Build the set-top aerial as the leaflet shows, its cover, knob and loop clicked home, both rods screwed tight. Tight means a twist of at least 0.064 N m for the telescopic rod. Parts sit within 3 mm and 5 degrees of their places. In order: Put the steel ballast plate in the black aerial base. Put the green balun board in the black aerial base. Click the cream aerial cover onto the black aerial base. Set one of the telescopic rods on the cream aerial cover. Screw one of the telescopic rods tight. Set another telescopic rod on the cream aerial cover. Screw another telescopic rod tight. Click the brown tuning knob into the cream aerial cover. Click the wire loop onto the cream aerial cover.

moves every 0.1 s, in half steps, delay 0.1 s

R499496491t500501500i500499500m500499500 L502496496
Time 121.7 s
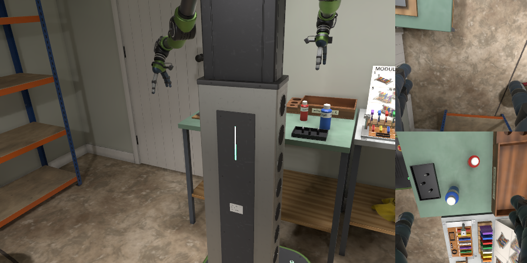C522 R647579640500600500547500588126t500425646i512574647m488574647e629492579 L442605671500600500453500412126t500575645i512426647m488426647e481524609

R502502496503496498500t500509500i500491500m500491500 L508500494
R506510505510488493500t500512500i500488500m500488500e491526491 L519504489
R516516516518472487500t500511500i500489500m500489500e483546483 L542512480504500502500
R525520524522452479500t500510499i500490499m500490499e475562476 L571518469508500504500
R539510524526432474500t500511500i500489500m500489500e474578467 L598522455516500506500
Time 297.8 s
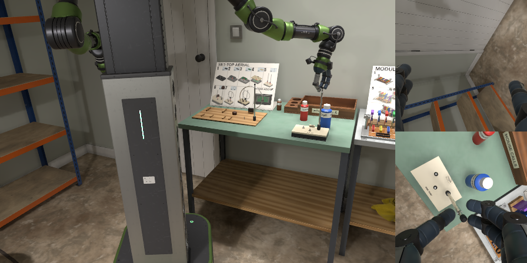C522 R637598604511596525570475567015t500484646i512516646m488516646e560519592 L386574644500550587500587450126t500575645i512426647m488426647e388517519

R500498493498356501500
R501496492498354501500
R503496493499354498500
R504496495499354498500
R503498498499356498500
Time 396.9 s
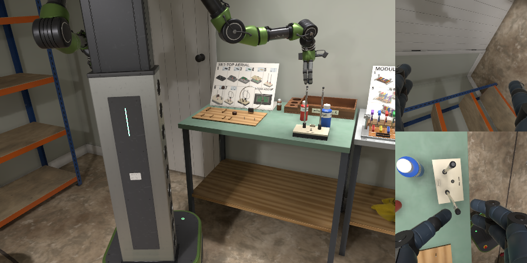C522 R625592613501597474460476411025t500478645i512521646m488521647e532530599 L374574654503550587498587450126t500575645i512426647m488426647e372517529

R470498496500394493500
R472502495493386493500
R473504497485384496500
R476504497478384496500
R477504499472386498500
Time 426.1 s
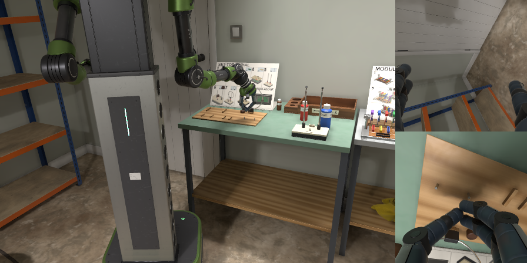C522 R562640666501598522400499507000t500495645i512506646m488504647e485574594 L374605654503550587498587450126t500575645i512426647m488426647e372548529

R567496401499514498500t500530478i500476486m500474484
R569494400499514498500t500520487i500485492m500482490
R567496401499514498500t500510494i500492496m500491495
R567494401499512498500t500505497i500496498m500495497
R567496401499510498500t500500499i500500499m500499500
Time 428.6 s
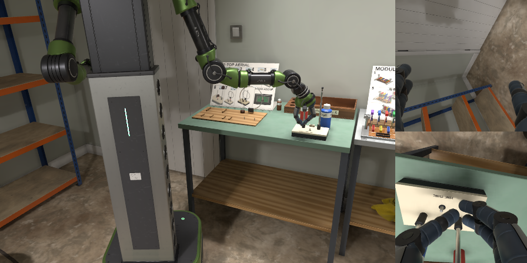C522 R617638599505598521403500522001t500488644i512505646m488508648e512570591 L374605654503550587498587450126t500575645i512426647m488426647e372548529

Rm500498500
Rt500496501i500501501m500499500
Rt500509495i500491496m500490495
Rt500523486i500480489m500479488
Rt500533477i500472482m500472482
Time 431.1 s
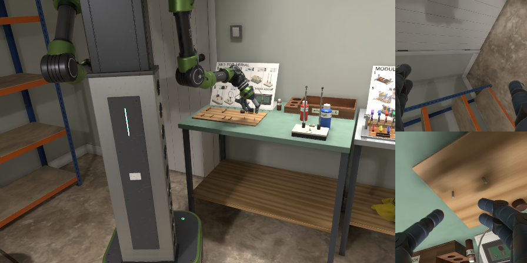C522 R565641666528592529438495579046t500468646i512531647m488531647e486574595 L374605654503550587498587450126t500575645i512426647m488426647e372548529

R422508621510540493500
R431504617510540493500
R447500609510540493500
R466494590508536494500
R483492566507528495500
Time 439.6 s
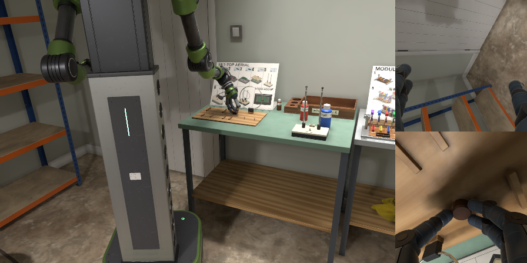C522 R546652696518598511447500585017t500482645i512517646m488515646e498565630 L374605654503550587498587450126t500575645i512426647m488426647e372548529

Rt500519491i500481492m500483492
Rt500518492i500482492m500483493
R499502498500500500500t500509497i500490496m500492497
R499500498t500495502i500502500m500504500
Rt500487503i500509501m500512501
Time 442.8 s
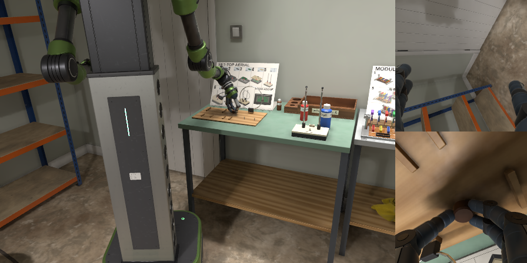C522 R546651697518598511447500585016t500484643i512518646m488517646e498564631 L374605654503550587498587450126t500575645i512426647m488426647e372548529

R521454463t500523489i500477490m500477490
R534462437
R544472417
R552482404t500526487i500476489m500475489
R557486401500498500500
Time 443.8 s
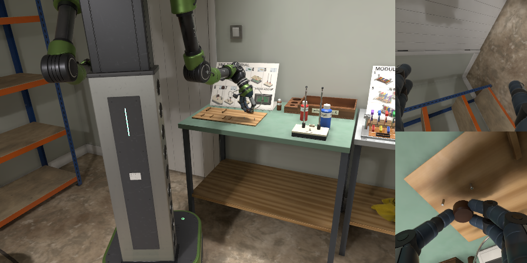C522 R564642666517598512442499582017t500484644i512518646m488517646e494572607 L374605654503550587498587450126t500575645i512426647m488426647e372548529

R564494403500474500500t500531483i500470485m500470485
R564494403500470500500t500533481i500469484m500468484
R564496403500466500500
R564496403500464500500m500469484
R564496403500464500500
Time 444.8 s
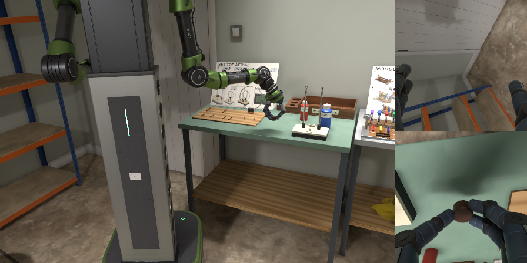C522 R591641626506598519411496546016t500484644i512517646m488517646e491574595 L374605654503550587498587450126t500575645i512426647m488426647e372548529

R574496411500470500500
R578494416500472500500
R583494420497476500500
R582494425497482500500i500469483
R578494433497488500500
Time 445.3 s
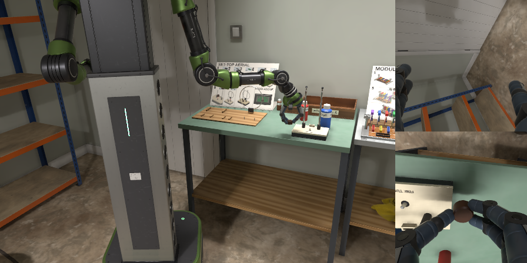C522 R607640608501598520404496527016t500484644i512517646m488517646e503572594 L374605654503550587498587450126t500575645i512426647m488426647e372548529

R562494449500492500500
R542496466
R522498482t500530484i500471485m500471486
Rt500525489i500475488m500475489
R500498500499500498500t500523490i500477489m500477490
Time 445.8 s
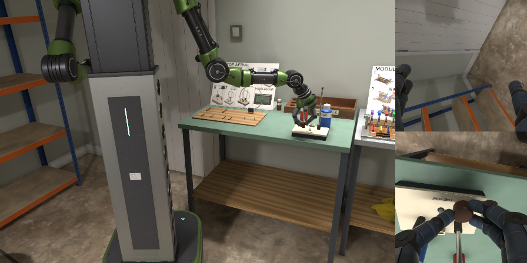C522 R618640599500598520403495523016t500483644i512517646m488517646e516568592 L374604654503550587498587450126t500575645i512426647m488426647e372548529

hold
R498498501t500524489
hold
hold
R497498500
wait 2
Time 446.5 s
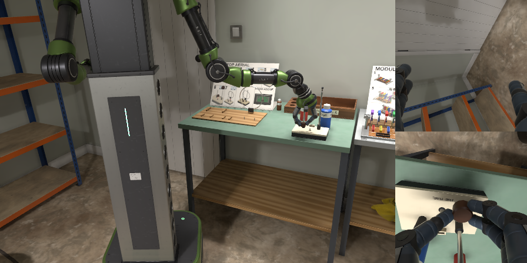C522 R618640599501598520403496523017t500482645i512517646m488516646e516568592 L374605654503550587498587450126t500575645i512426647m488426647e372548529

R512496506
R528496512499500498500
R548502520498500497500
R558510523497500495500
R545520519
R527524510t500526488i500476489m500476489
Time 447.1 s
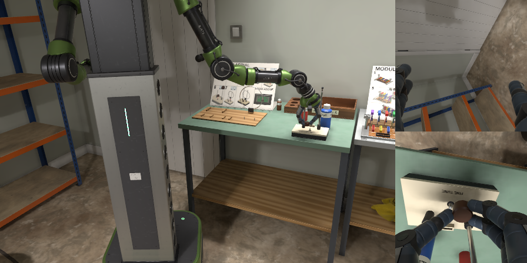C522 R625640602502598519403497523017t500482645i512517646m488516646e522566593 L374605654503550587498587450126t500575645i512426647m488426647e372548529

R508518504t500530485i500474487m500474487
Rt500525488i500477489m500477489
Rt500524489m500478490
hold
hold
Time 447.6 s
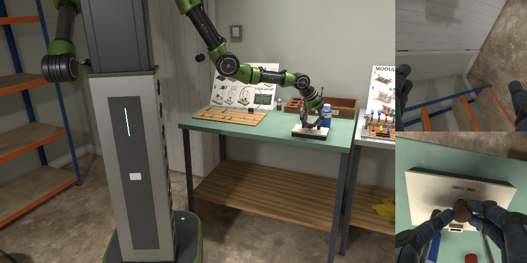C522 R628644603503598518403498523017t500482645i512517646m488516646e527563593 L374605654503550587498587450126t500575645i512426647m488426647e372548529

R500500500
R500502500
R502504499
R499506498
R499508498
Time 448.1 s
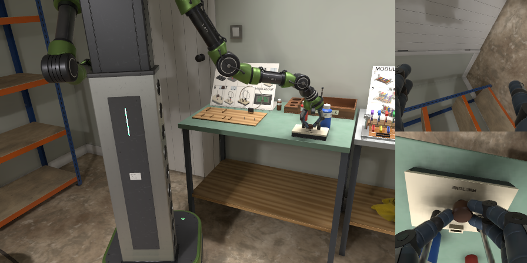C522 R628645603503598518403498523017t500482645i512517646m488516646e527563593 L374605654503550587498587450126t500575645i512426647m488426647e372548529

R500508500
R500510500
R498510501
R497510500
R497508500
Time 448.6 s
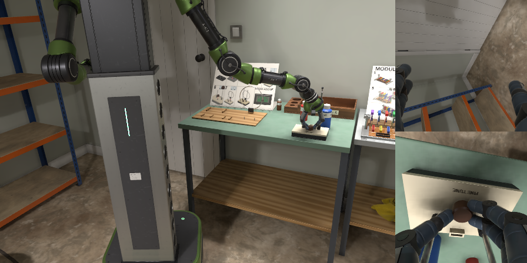C522 R629647603503598518403498523017t500482645i512517646m488516646e529562593 L374605654503550587498587450126t500575645i512426647m488426647e372548529

R497506500
Rt500526488i500476489m500476489
Rt500529485i500474487m500474487
Rt500533482i500471485m500471485
Rt500534481i500470484m500470484
R497504500
R497506500
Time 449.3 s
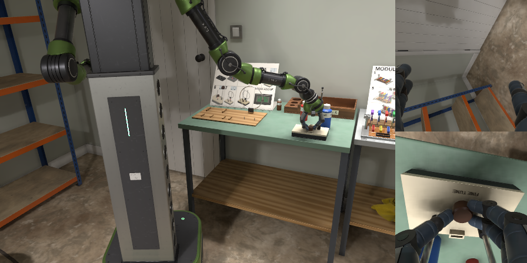C522 R629647603503598518403499523016t500483644i512516645m488516646e529562593 L374605654503550587498587450126t500575645i512426647m488426647e372548529

R497512500
R497518500
R497524500
R497528500
R497532500t500535478i500472487m500471486
R497532500
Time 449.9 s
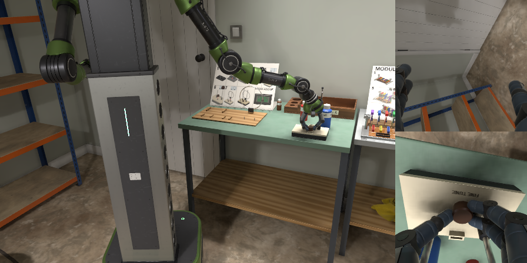C522 R629648603503598518403499523016t500483644i512517644m488516646e530561593 L373605654503550587499587450126t500575645i512426647m488426647e372548529

hold
R496532501
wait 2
R496526501
R496518501
R496510501
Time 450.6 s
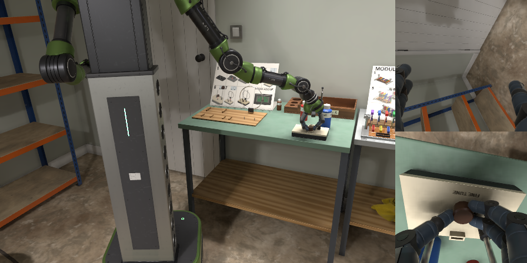C522 R629648603503598518403498523016t500484644i512517644m488516646e532561594 L373605654503550587499587450126t500575645i512426647m488426647e372548529

R496502501
R496496501
R496490501
R494490499
hold
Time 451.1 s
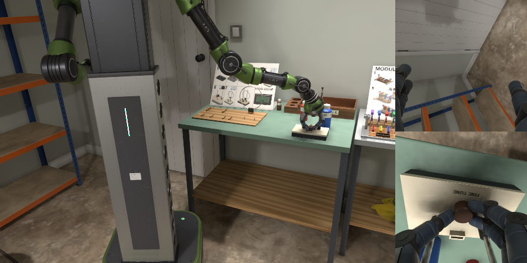C522 R629648603502598518403498523016t500484644i512518645m488516646e530562593 L374604654503550587498587450126t500575645i512426647m488426647e372548529

R497492500
hold
Rt500534479i500470485m500470485
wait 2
R500496500
R498500501
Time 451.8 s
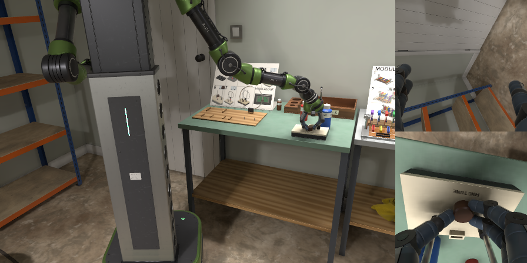C522 R628647603502598518403498523016t500484644i512518646m488517646e529562593 L374604654503550587498587450126t500575645i512426647m488426647e372548529

hold
R497500500
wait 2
Rt500527486i500476490m500477490
Rt500510496i500492497m500492497
Rt500499500i500501500m500501500
Rt500498500i500502500m500502500
R498486501t500498500i500503500m500503500
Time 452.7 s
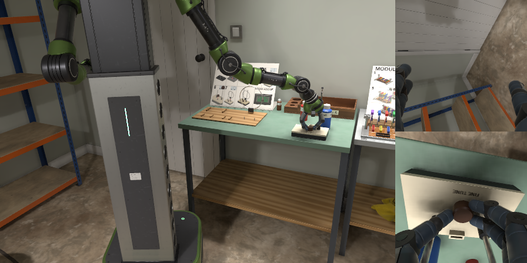C522 R628647603502598518403498523020t500481644i512519646m488518646e529562593 L374605654503550587498587450126t500575645i512426647m488426647e372548529

R498472501t500497500i500504500m500504500
R498458501t500494500i500506500m500507500
R497456500t500494501i500506501
R497466500i500503501m500504500
hold
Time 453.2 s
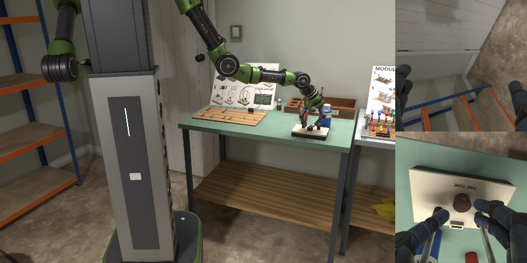C522 R629641603503598518403499523033t500475645i512526646m488525647e527563593 L374605654503550587498587450126t500575645i512426647m488426647e372548529

Rt500499501
hold
Rt500499500
hold
R494496499500506500500
R487494495502514499500
R471490494500530497500
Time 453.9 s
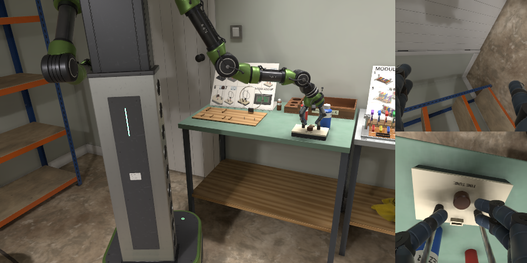C522 R628640603503598518403498524036t500473645i512526647m488526647e526564593 L374605654503550587498587450126t500575645i512426647m488426647e372548529

R451484490500552493500
R435480495502576486500
R425476501505596479500
R425476511510608473500
R427478522516614471500
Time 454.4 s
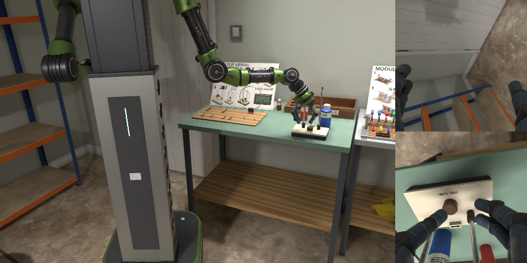C522 R619637602515597516420503559036t500473645i512526647m488526647e511570594 L374605654503550587498587450126t500575645i512426647m488426647e372548529

R433482533524616471500
R437482542532614472500
R440482550541612478500
R443482558547610484500
R446482565555608491500
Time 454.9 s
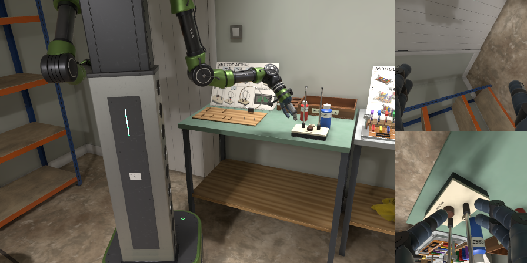C522 R606633609545589508489497599036t500473645i512526647m488526647e497573596 L374605654503550587498587450126t500575645i512426647m488426647e372548529

R448480571559606497500
R451478576564602504500
R452476578569600510500
R454474584569598518500
R455472586571598524500
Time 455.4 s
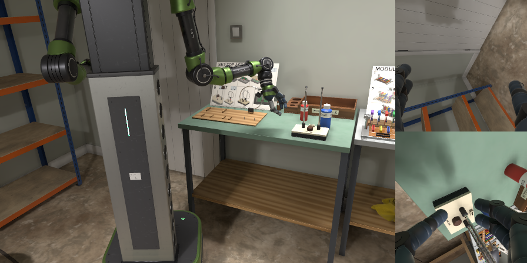C522 R595629623554584506557458570036t500473645i512526647m488526647e497573597 L374605654503550587498587450126t500575645i512426647m488426647e372548529

R456470587568596530500
R459468588567596536500
R462466588562598539500
R463464590558600544500
R464462591551602547500
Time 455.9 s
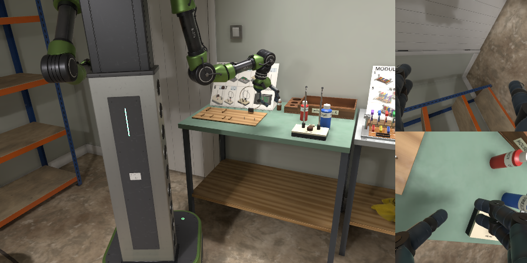C522 R587623641544589511590457493036t500473645i512526647m488526647e499573599 L374605654503550587498587450126t500575645i512426647m488426647e372548529

R465460593545602549500
R466458595535606549500
R465458596527608549500
R464456599518610546500
R466456600511612544500
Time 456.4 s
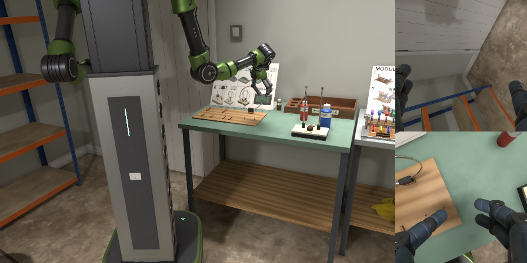C522 R579616660522597512563495423036t500473645i512526647m488526647e502572601 L374605654503550587498587450126t500575645i512426647m488426647e372548529

R467454606504614537500
R468454614498614531500
R469456612495606523500
R472460606494592516500
R476468588496570508500
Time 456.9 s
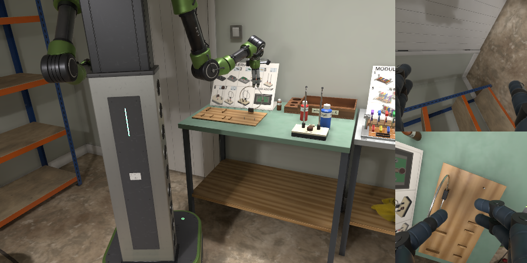C522 R573607681503600503487504401036t500473645i512526647m488526647e504570609 L374605654503550587498587450126t500575645i512426647m488426647e372548529

R483474566498548504500
R487484541500528500500
R494490519500514500500
hold
hold
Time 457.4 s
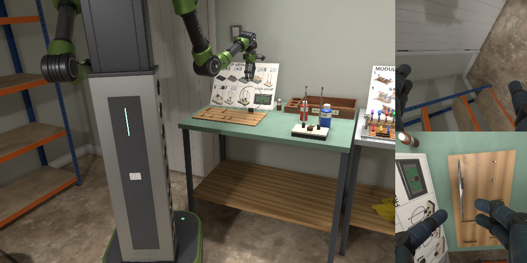C522 R570602695500600501454500411036t500473645i512526647m488526647e506568617 L374605654503550587498587450126t500575645i512426647m488426647e372548529

hold
hold
hold
R498500497
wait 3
R499508496500502500500t500504500i500495500m500496500
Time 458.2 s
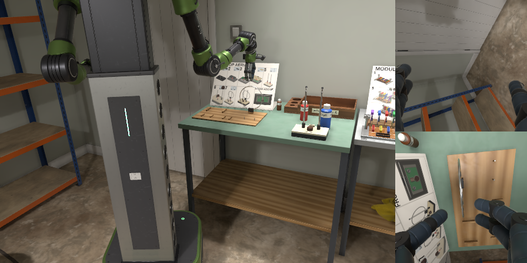C522 R570602695500600500453500412036t500473645i512526647m488526647e506568617 L374605654503550587498587450126t500575645i512426647m488426647e372548529

R501522494m500495500
R501540494499504498500t500504500i500495500m500495500
R501554494t500504500i500495500m500495500
R500550497t500504500i500495500m500495500
R499540498t500504500i500495500m500495500
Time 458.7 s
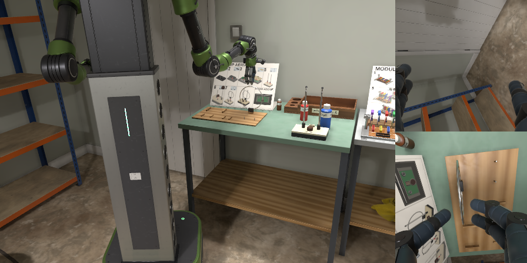C522 R570609694500600500452500412025t500478645i512520647m488520647e505568616 L374605654503550587498587450126t500575645i512426647m488426647e372548529

R499522498t500504500i500494500m500495500
Rt500504500i500494500m500495500
Rt500504500i500494500m500495500
Rt500504500i500494500m500495500
Rt500504500i500494500m500495500
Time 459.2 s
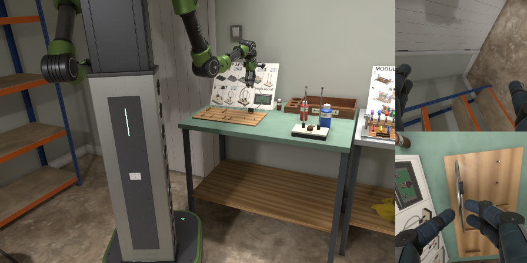C522 R570613694500600500452500413011t500484645i512512647m488513647e504569615 L374605654503550587498587450126t500575645i512426647m488426647e372548529

Rt500504500i500494500m500495500
Rt500504500i500495500m500495500
Rt500504500m500495500
Rt500501500i500498499m500499500
Rt500514493i500487494m500489495
Rt500527483i500477487m500479488
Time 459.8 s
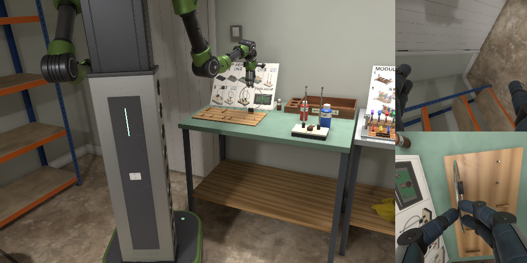C522 R570613694500600500452500413001t500488646i512506647m488507647e504569615 L374605654503550587498587450126t500575645i512426647m488426647e372548529

Rt500535475i500470481m500472482
Rt500529479i500472482m500474484
Rt500526481i500476484m500478486
hold
Rt500527480i500475483m500477485
R497504500
hold
R497498500
R499486498
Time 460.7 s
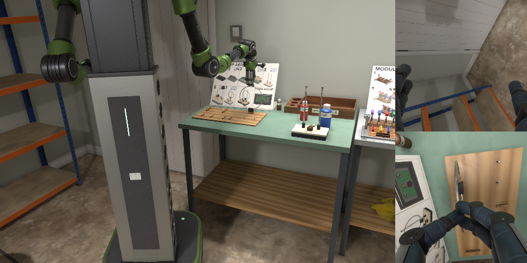C522 R570613694500600500452500413000t500495642i512501645m488502644e504569615 L374605654503550587498587450126t500575645i512426647m488426647e372548529

R502468496
R507446490
R523440474
R544444452498500501500
R564456431
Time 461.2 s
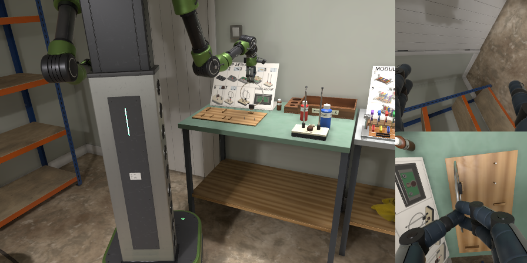C522 R571606693500600500452500412000t500495642i512501645m488502644e505568615 L374605654503550587498587450126t500575645i512426647m488426647e372548529

R574468418498500504500
R578476413498500504500
R578480413498500504500
R577484411498500504500
R576484410
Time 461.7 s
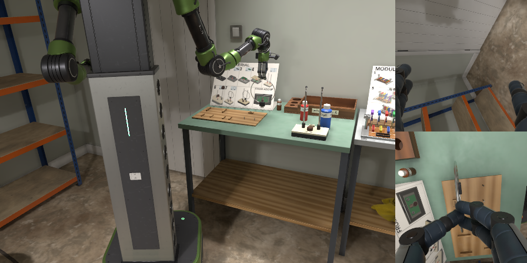C522 R586600677498600499452498413000t500495642i512501645m488502644e512567613 L374605654503550587498587450126t500575645i512426647m488426647e372548529

R576484410498500501500
R573486409498500501500
R573484409
R572482408
R572480408
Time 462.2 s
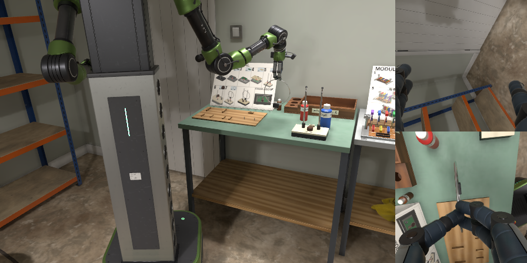C522 R602597658496600498452497413000t500495642i512501645m488502644e520565609 L374605654503550587498587450126t500575645i512426647m488426647e372548529

R572478408500500497500
R572480408
R572482408502500496500
R574490411502500496500
R575500413502500496500
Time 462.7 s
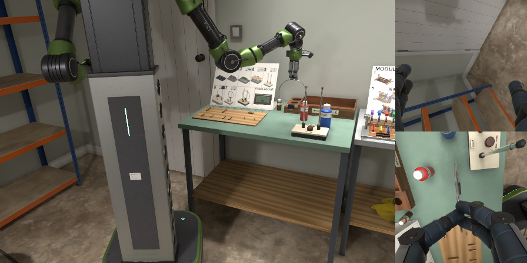C522 R617593639497600499452498412000t500495642i512502645m488502644e530561603 L374605654503550587498587450126t500575645i512426647m488426647e372548529

R576514420501500494500
R574532428
R563540443
R548538461
R529528479
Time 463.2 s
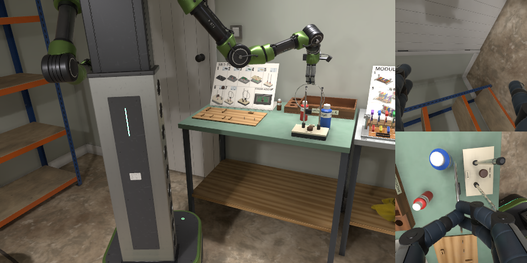C522 R633597623499600500452499412000t500495642i512502645m488502644e540555598 L374605654503550587498587450126t500575645i512426647m488426647e372548529

hold
R503504498
hold
hold
hold
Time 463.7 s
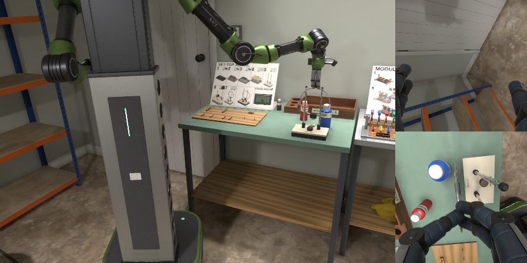C522 R637601620500600500452500412000t500495642i512502645m488502644e543553597 L374605654503550587498587450126t500575645i512426647m488426647e373548529

hold
hold
R497498502
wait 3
R494496492
R488496484497500500500
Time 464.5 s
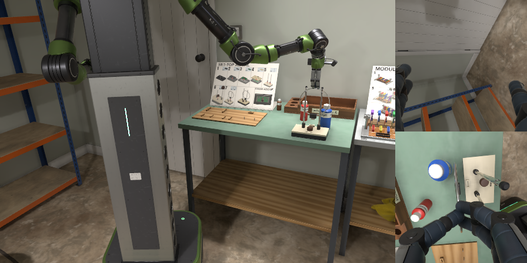C522 R637601620500600500452500412000t500495642i512502645m488502644e543553597 L374605654503550587498587450126t500575645i512426647m488426647e372548529

R483502473494498499500
R480508468492498499500
R483514473493498500500
R488516484
R495512493
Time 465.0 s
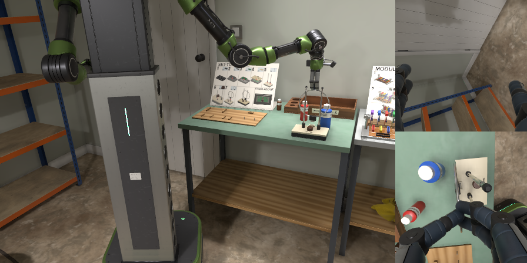C522 R634602615500600496452497412000t500495642i512502645m488502644e540555596 L374605654503550587498587450126t500575645i512426647m488426647e372548529

hold
hold
hold
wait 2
R499500498
R499502498
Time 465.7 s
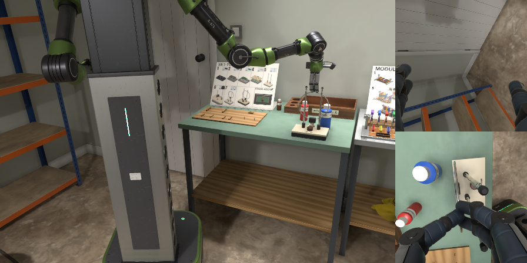C522 R634604615500600495453496412000t500495642i512502645m488502644e540555595 L374605654503550587498587450126t500575645i512426647m488426647e372548529

R498506497
R497508500
R497510500
R497510500
R497508500
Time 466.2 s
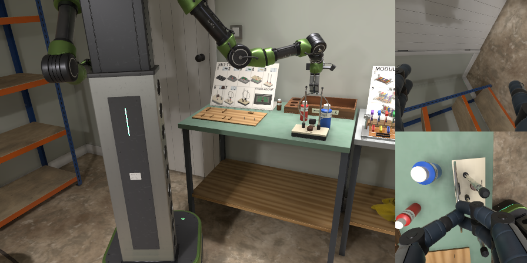C522 R634606614500600495453496412000t500495642i512502645m488502644e539555595 L374605654503550587498587450126t500575645i512426647m488426647e372548529

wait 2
R497506500
R497514500
R497520500
R497526500
R494532499
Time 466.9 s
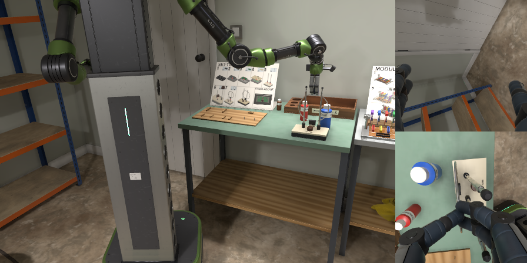C522 R634607614501600495453496412000t500495642i512502645m488502644e540555595 L374605654503550587498587450126t500575645i512426647m488426647e372548529

R494538499
hold
hold
hold
R494528499
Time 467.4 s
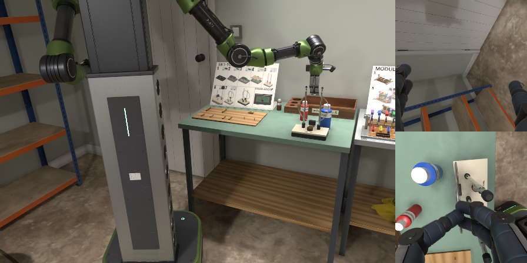C522 R634607614502600496453497412000t500495641i512501645m488501644e540555595 L373605654503550587499587450126t500575645i512426647m488426647e372548529

R494520499
R494512499
R494502499
R494494499
R494488499
hold
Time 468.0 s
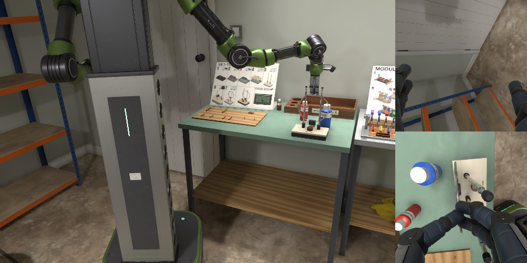C522 R634607614500600495453496412000t500495641i512501645m488501644e540555595 L374605654503550587498587450126t500575645i512426647m488426647e372548529

R494488499
hold
hold
hold
hold
